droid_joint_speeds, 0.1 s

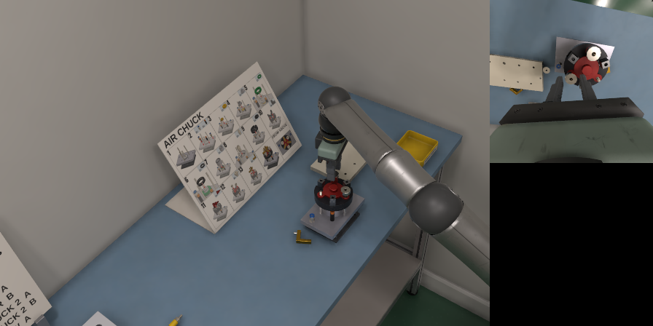R joints -38 49 -56 61 39 88 137, 655 125 160, -1 0 -100, -56 83 0, 33. Torso joints 435. Base. Camera -197 790 1256, 64 -31 -70, -51 -85 -9

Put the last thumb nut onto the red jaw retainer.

[0.35, -0.03, 0.24, -0.47, -0.07, 0.28, -0.75, 0.70, 0.000, 0.000, 0.000, 0.00]
